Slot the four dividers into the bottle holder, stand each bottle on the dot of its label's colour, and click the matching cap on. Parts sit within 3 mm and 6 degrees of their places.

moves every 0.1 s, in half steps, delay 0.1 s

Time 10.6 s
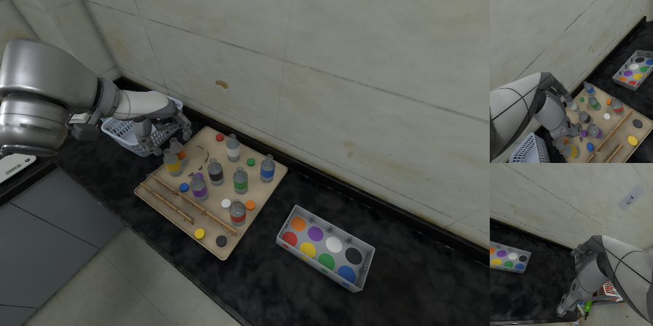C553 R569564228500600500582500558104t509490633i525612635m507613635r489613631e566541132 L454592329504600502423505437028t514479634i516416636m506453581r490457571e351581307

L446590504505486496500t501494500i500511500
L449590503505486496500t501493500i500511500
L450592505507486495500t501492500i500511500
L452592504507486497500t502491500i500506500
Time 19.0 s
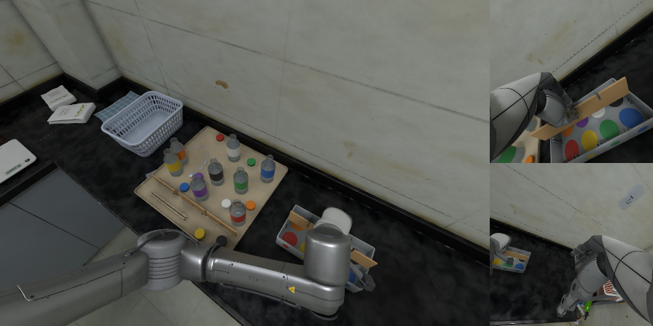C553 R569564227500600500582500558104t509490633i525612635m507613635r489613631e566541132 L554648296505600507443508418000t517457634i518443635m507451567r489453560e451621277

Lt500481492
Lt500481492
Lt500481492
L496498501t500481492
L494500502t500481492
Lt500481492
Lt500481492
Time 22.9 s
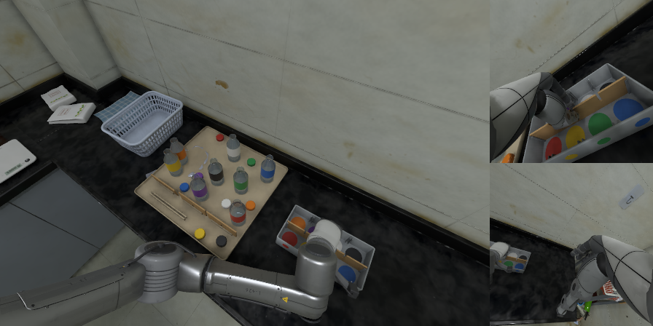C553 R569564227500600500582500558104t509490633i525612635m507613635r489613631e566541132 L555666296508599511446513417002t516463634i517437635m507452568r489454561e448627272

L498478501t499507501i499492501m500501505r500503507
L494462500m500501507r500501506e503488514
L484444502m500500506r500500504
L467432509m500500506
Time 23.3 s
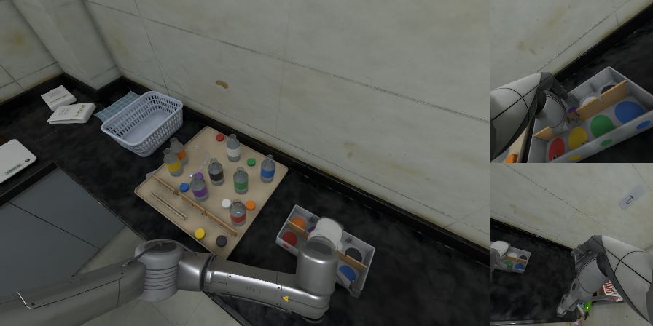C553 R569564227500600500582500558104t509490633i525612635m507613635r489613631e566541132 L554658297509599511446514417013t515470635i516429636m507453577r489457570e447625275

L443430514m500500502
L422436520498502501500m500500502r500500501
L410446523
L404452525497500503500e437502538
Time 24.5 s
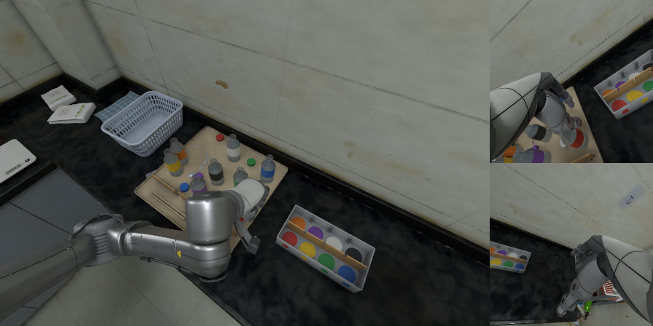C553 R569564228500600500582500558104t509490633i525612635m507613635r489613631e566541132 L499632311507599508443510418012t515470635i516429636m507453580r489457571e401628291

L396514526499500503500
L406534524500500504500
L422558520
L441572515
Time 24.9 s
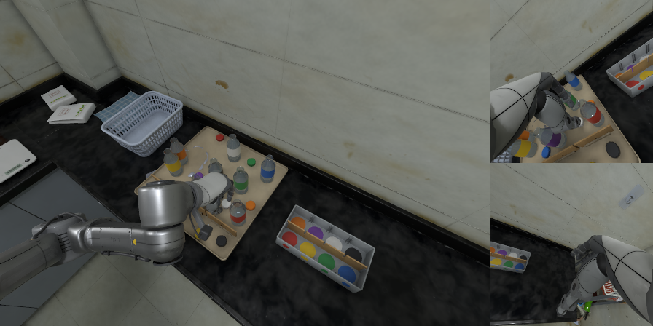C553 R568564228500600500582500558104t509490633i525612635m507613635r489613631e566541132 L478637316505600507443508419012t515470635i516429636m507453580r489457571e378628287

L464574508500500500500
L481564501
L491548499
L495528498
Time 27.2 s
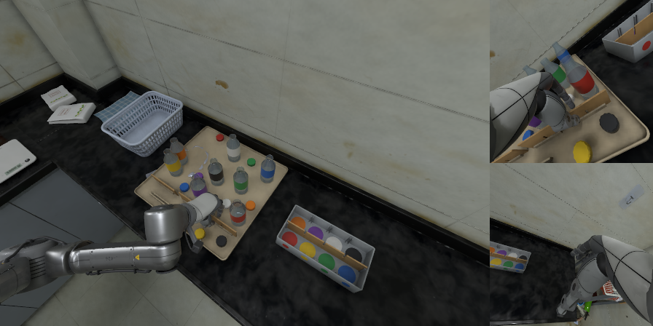C553 R569564228500600500582500558104t509490633i525612635m507613635r489613631e566541132 L472665317504600506442508419006t516466634i517433636m507453581r489457572e369633277

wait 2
Lt500496500i500504500
Lt501495500i500505500
Lt501495500i501506500
Lt501495500i501506500
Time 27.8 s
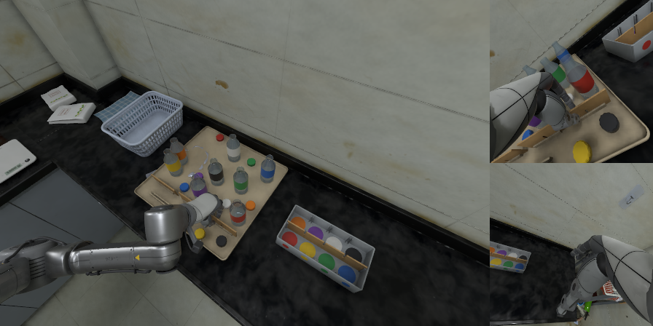C553 R569564228500600500582500558104t509490633i525612635m507613635r489613631e566541132 L472665317505600506443508419001t516462634i517437636m507453581r489457572e369633276

Lt501496500i501506500
Lt501495500i501505500
Lt500496498i500505498m500500499r500500499
Lt501489496i502512495m500500497r500500497
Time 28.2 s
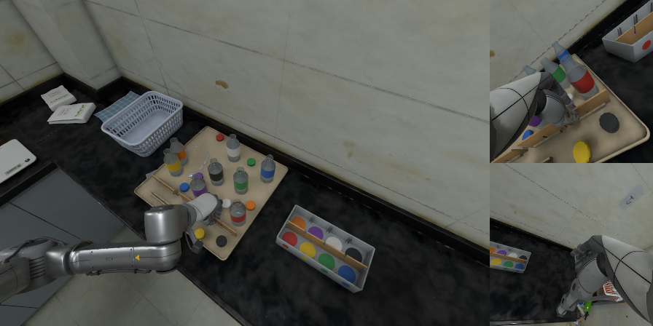C553 R569564228500600500582500558104t509490633i525612635m507613635r489613631e566541132 L472664317505600506443508419000t517459635i518441637m507453581r489457572e369633276

Lt502480492i503519491m500500496
Lt503476490i504518491m500500496r500500497
Lt503474490i501520490m500500497r500500497
L499490498t503477491i501523490m500500497r500500497
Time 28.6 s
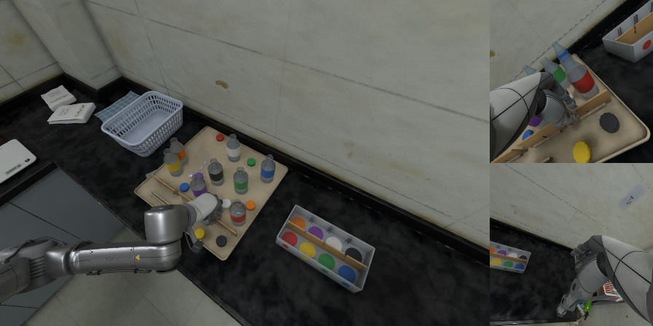C553 R569564228500600500582500558104t509490633i525612635m507613635r489613631e566541132 L472665317505600506443508418000t517457634i519443636m507453576r489456568e369633276

L499476498t503478492i504522491m500500497r500500497
L499454498t503478491m500500497r500499497
L501432497t503477491m500500497r500499497
L509412496t503477491i504523490m500500497r500499497
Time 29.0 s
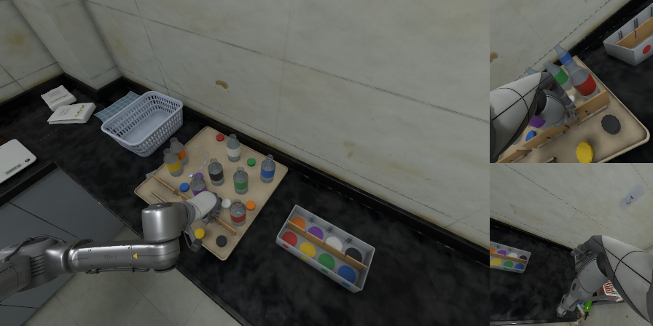C553 R569564228500600500582500558104t509490633i525612635m507613635r489613631e566541132 L472658317505600506443508419000t517457634i518443636m507453572r489456564e370632279

L519400495t503477491m500500497r500499497e545476549
L532394489t503478491m500499498
L548400485498502501500t503477491m500499498r500499499
L567414480498506501500t503477491m500499499r500499499
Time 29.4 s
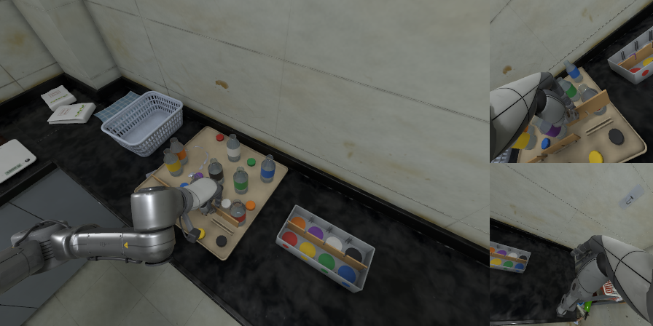C553 R569564228500600500582500558104t509490633i525612635m507613635r489613631e566541132 L479635315505600506442508419000t517458634i518444636m507452568r489454561e383627289

L584432478501508502500t503477491
L595454473501514502500t503477491
L603474472500522500500t503477491
L603492472499528498500t503477491
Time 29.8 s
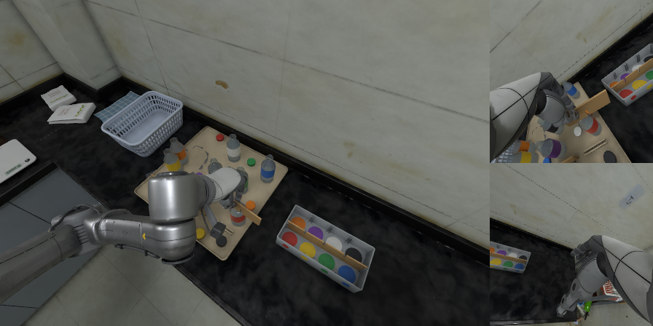C553 R569564228500600500582500558104t509490633i525612635m507613635r489613631e566541132 L496625311504600506436507424000t517458634i518443636m507452568r489454560e405623295

L597506473499532498500t503477491
L589514475499536498500t503477491e548484507
L579516477499538498500t503477491
L570518481499540496500t503477491
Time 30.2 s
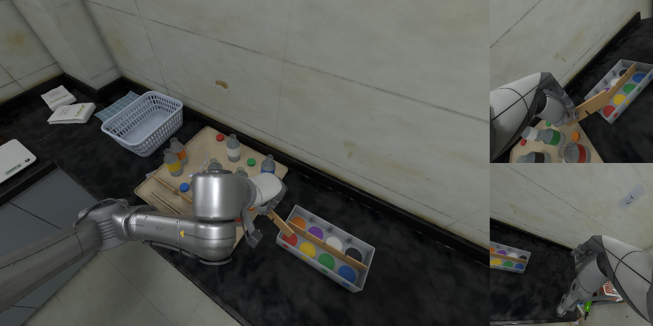C553 R569564228500600500582500558104t509490633i525612635m507613635r489613631e566541132 L517627306505600504419506442000t517458635i518443636m507452568r489454560e417620297

L564518483499540496500t502477491
L559516485500538496500t502477491
L554518485500538496500t502477491
L552518486499538496500t502477491
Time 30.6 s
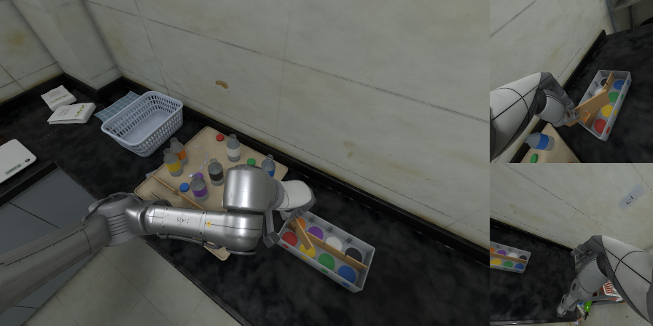C553 R569564228500600500582500558104t509490633i525612635m507613635r489613631e566541132 L531630302506600503406507467000t517458635i518443636m507452568r489454560e423616298

L552516486499538498500t502477491
L551516486499538498500t502477491
L551516486499538496500t502477491
L551516486499538496500t502477491
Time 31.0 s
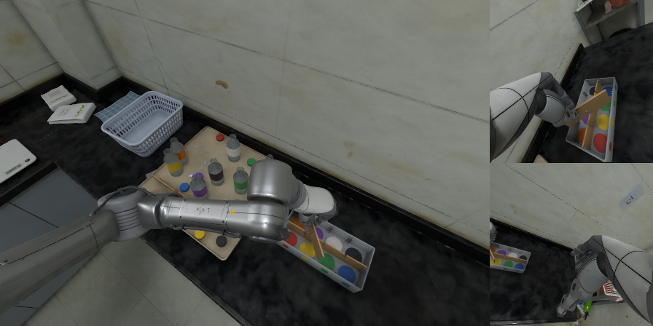C553 R569564228500600500582500558104t509490633i525612635m507613635r489613631e566541132 L543634299507600501400507495000t517457635i518443636m507452568r489454560e431611300

L549516487499538498500t502477491
L549516489499538498500t502477491
L551518486499538498500t502477491
L554522485499538498500t502477491
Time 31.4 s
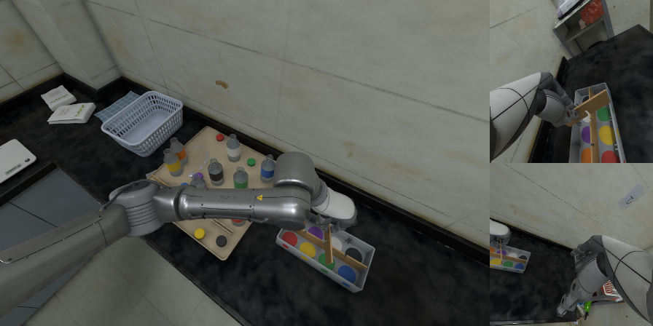C553 R569564228500600500582500558104t509490633i525612635m507613635r489613631e566541132 L554638297506600498403507524000t517457635i518443636m507452568r489454560e442604299

L557524486499538498500t502477491
L556524484499534498500t502477491
L552526486499530498500t502477491
L541528488501522497500t502477491
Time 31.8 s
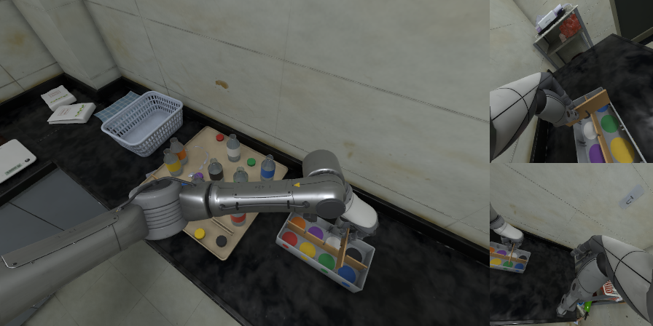C553 R569564228500600500582500558104t509490633i525612635m507613635r489613631e566541132 L567644293506600496413507549000t517457635i518443636m507452568r489454560e459596292

L522526491501512497500t502477491
L507518495t502477491
L498506501500502500500t502477491
Lt502477491
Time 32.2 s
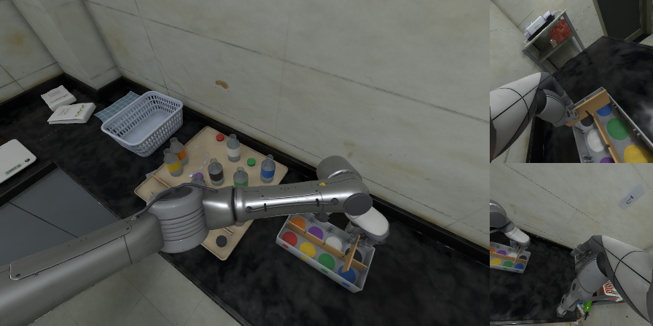C553 R569564227500600500582500558104t509490633i525612635m507613635r489613631e566541132 L572649292506600495418508556000t517457635i518443636m507452568r489454560e465594288

Lt502477491
L497498497t502477491
L497500497499500503500t502477491
L497502497495504509500t502477491
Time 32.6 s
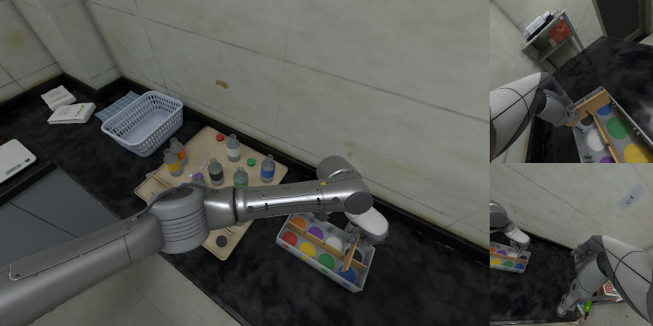C553 R569564227500600500582500558104t509490633i525612635m507613635r489613631e566541132 L572649292505600495418507557000t517457635i518443636m507452568r489454560e466594288

L497504497493504509500t502477491
L497506497t502477491
L495506498t502477491
L494504500t502477491
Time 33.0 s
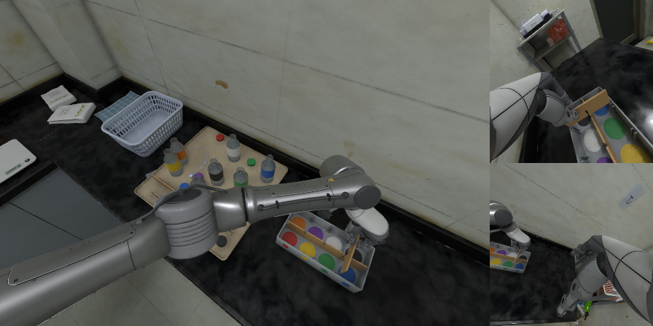C553 R569564227500600500582500558104t509490633i525612635m507613635r489613631e566541132 L572651292501600491419506558000t517457635i518443636m507452568r489454560e470591285

L494506500t502477491
L495510498t502477491
L495514498t502477491
L495518498t502477491
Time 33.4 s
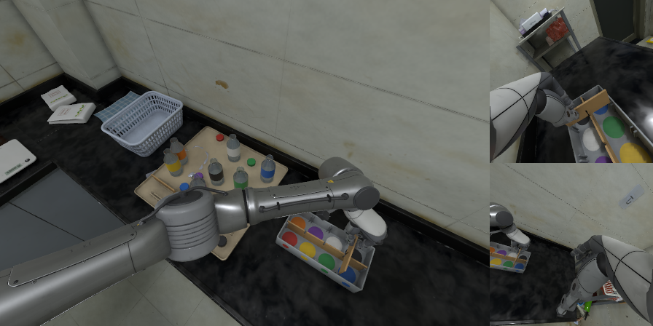C553 R569564227500600500582500558104t509490633i525612635m507613635r489613631e566541132 L572654292501600492419506558000t517457635i518443636m507452568r489454560e471591283

L495522498t502477491
L495528498t502477491
L494528496500502500500t502477491
L495524493t502477491
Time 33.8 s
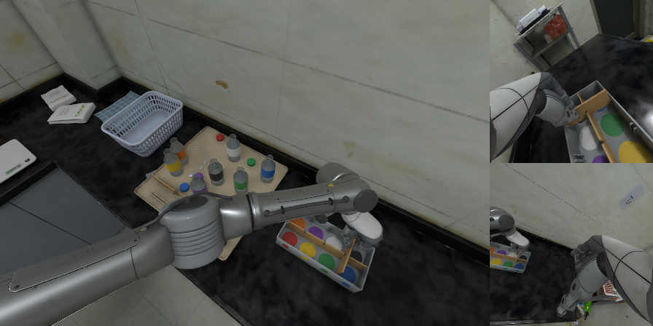C553 R569564228500600500582500558104t509490633i525612635m507613635r489613631e566541132 L572660292501600491419506558000t517458635i518443636m507452568r489454560e476589278

L493514494502500499500t502477491i504522490e539464463
L491506495t502477491e521476477
L488500496t502477491
Lt502477491
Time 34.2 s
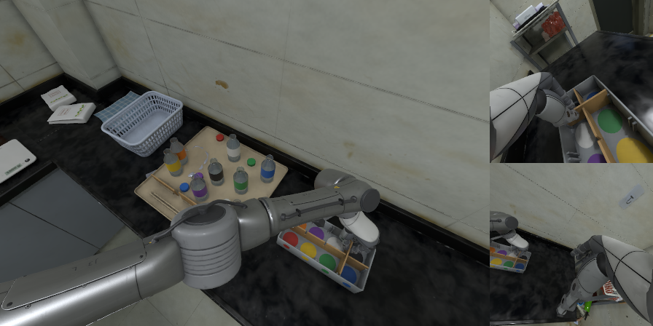C553 R569564227500600500582500558104t509490633i525612635m507613635r489613631e566541132 L572664292501600492419506559000t517457635i519443636m507452568r489454560e483583272

Lt502477491
Lt502477491
Lt502478491
Lt502478491
L492492497t502478491e489510511
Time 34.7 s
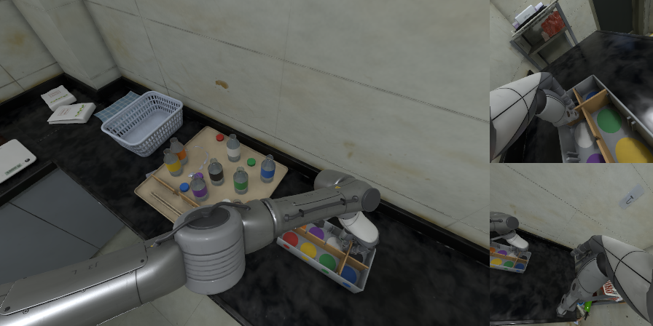C553 R569564227500600500582500558104t509490633i525612635m507613635r489613631e566541132 L572664292501600492419505559000t517457635i519443636m507452568r489454560e483582271

L494484500t502478491e466526535
L490474497t502478491e444544559
L487464494t502478491e447534555
L487456494t502478491
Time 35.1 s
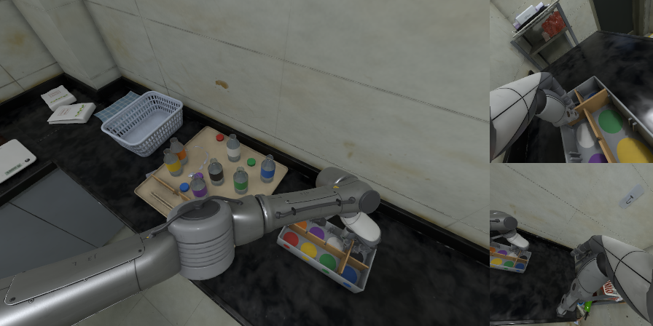C553 R569564227500600500582500558104t509490633i525612635m507613635r489613631e566541132 L572661292500600492419505559000t517457635i519443636m507452568r489454560e473590282

L492450497t502478491
L495452498t502478491
L495462498t502478491
L495474498t502478491
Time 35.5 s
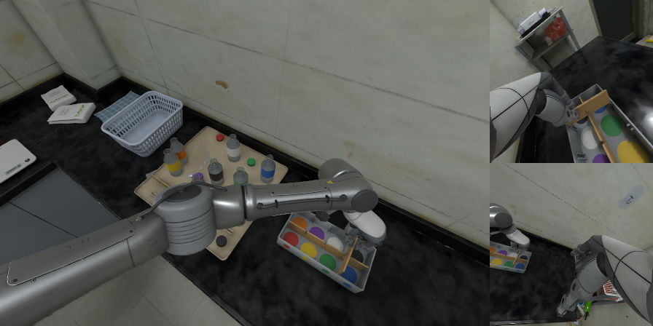C553 R569564227500600500582500558104t509490633i525612635m507613635r489613631e566541132 L571651292501600492419505559000t517457635i519443636m507452568r489454560e469589288

L497486497t502478491
Lt503478491
Lt503478491
L495496498t503478491
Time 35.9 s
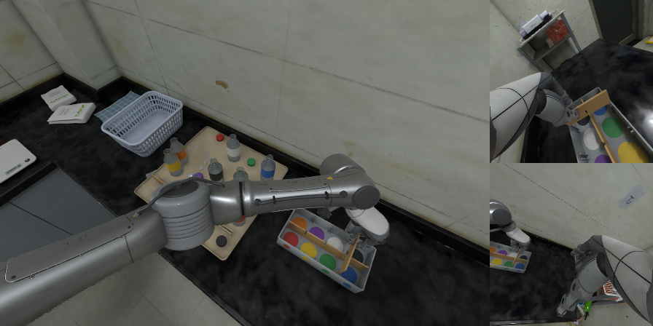C553 R569564227500600500582500558104t509490633i525612635m507613635r489613631e566541132 L571649292501600492419505559000t517457635i519443636m507452568r489454560e469589288

Lt503478491
Lt503478491
Lt503478491
Lt503478491
L495496498t503478491
L493496498t503478491
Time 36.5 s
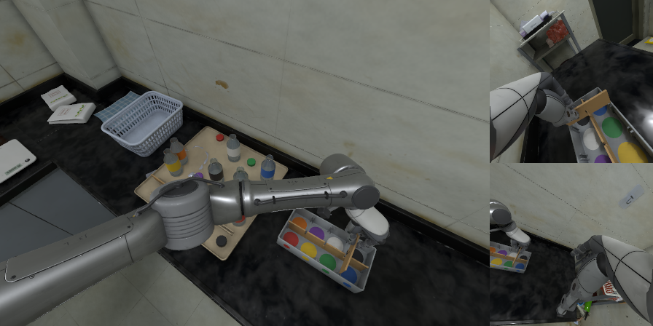C553 R569564227500600500582500558104t509490633i525612635m507613635r489613631e566541132 L571649292501600492419505559000t517457635i519443636m507452568r489454560e468589288

Lt503478491
Lt503478491
Lt503478491
Lt503478491
L497498499500498500500t503478491
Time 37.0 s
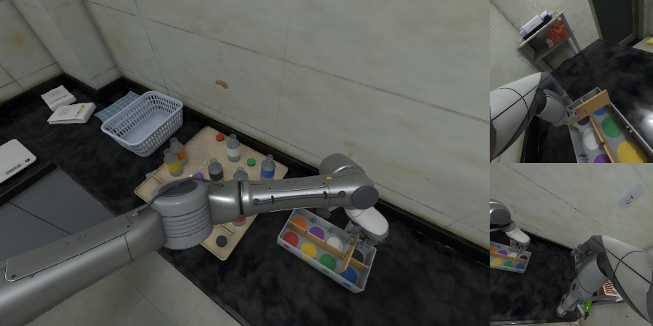C553 R569564227500600500582500558104t509490633i525612635m507613635r489613631e566541132 L571649292501600492419505559000t517457635i519443636m507452568r489454560e468589289

L499500498501496502500t503478491
L499504498503496501500t503478491
L497504499t503478491
L495504498
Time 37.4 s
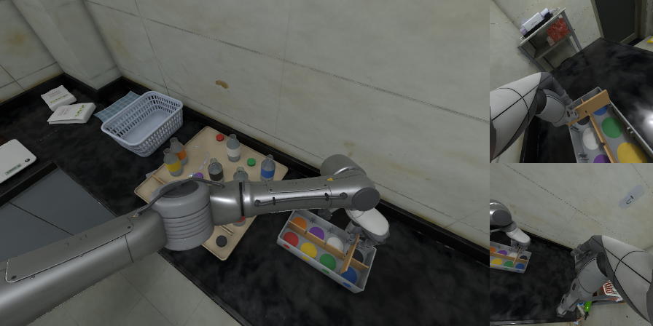C553 R569564227500600500582500558104t509490633i525612635m507613635r489613631e566541132 L571650292500600493418504557000t517457635i519443636m507452568r489454560e468589288

L495500498
hold
hold
L497500499
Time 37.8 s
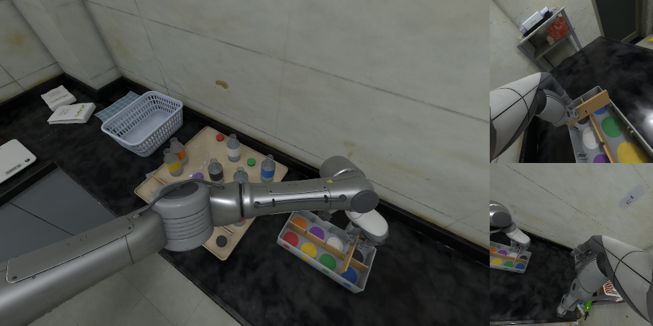C553 R569564227500600500582500558104t509490633i525612635m507613635r489613631e566541132 L571651292500600493418504557000t517457635i519443636m507452568r489454560e468590288

L497504499
L497508499
L496508500
L495508498
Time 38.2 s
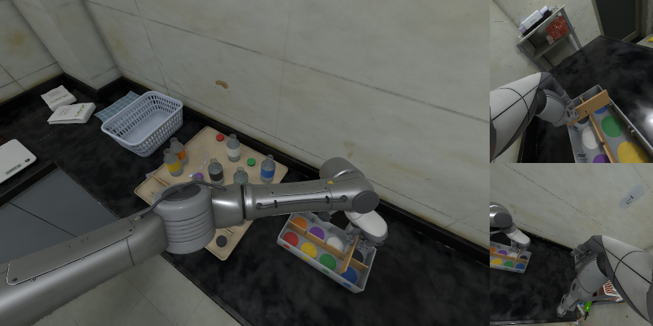C553 R569564227500600500582500558104t509490633i525612635m507613635r489613631e566541132 L572653292500600493418504557000t517457635i519443636m507452568r489454560e469590287

L495508498
L496508500
L496508500
L495506498
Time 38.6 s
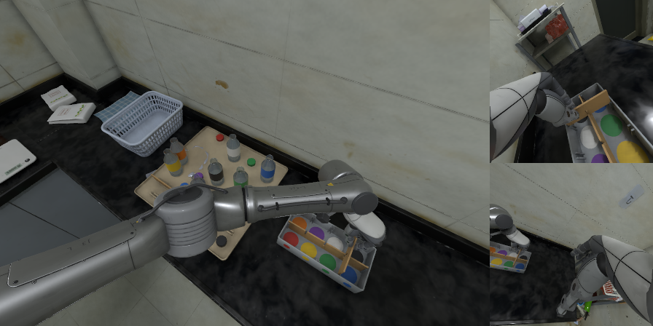C553 R569564227500600500582500558104t509490633i525612635m507613635r489613631e566541132 L572655292500600493418504557000t517457635i519443636m507452568r489454560e470590285

hold
hold
hold
L495514498
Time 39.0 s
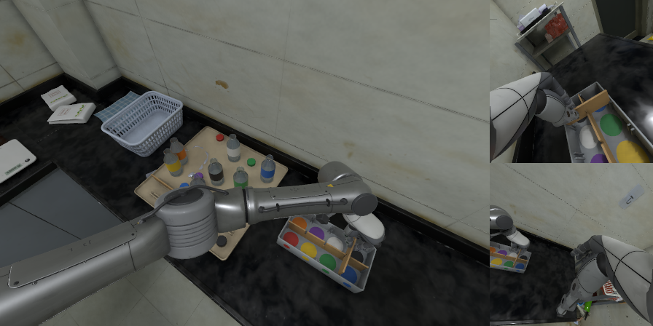C553 R569564227500600500582500558104t509490633i525612635m507613635r489613631e566541132 L571656292500600493418504557000t517457635i519443636m507452568r489454560e470590285

L495530498
L496532500
L496526500
L495518498
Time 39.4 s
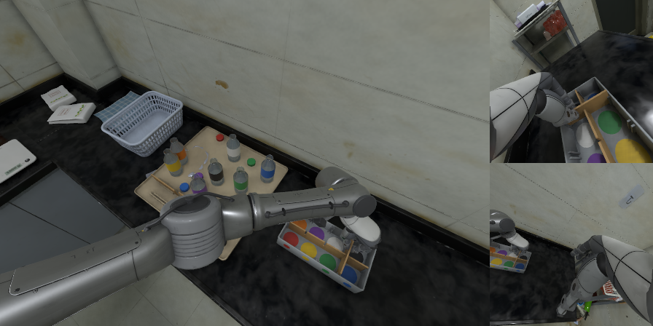C553 R569564227500600500582500558104t509490633i525612635m507613635r489613631e566541132 L572663292500600493418505557000t517457635i519443636m507452568r489454560e475590279

L491512495e533478463
L491504495e518484476
Le506494489
hold
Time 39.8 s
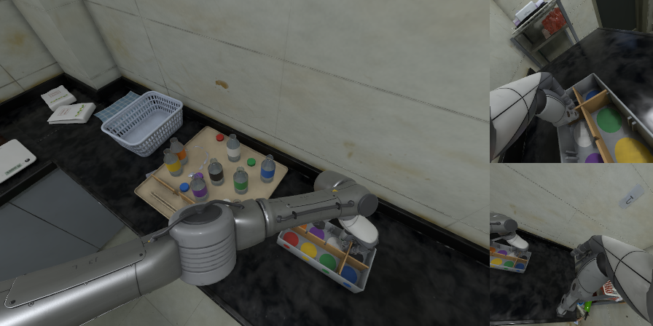C553 R569564227500600500582500558104t509490633i525612635m507613635r489613631e566541132 L572665292500600493418504557000t517457635i519443636m507452568r489454560e480587275

hold
Lt503483493i502517493e503496492
L490498496t501494498i500506498
Lt500501500i501500500
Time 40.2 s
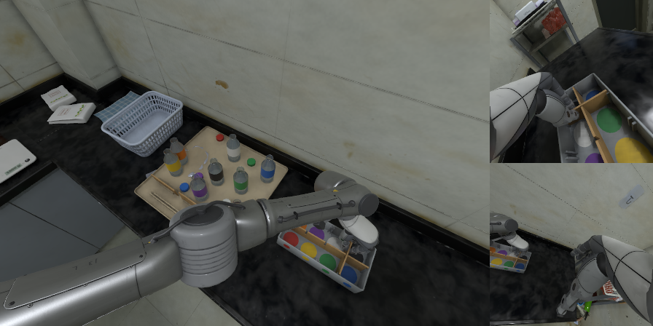C553 R569564227500600500582500558104t509490633i525612635m507613635r489613631e566541132 L572665292500600493418504557000t517458634i518443636m507452568r489454560e480586274

Li501499500
Li501499500
Lt500500499i500499500
Lt500502500i500497500
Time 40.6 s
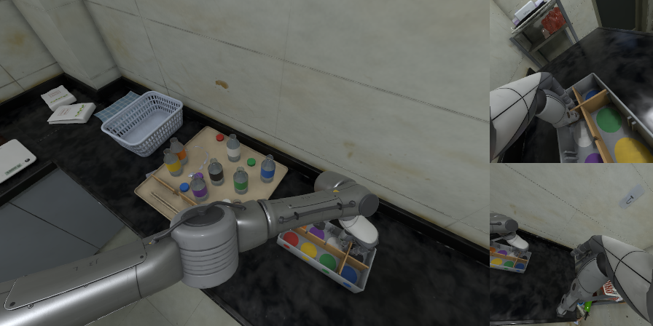C553 R569564227500600500582500558104t509490633i525612635m507613635r489613631e566541132 L572665292500600493418504557000t517459634i519440636m507452568r489454560e480586274

L491492495t499507500i499493499m500500502r500501503e491506510
L492480497t499506500i498493499m500500505r500501506e472520526
L488464498t500503500i499496500m500503506r500501507e459528542
L477446503i499499500m500501507r500501506
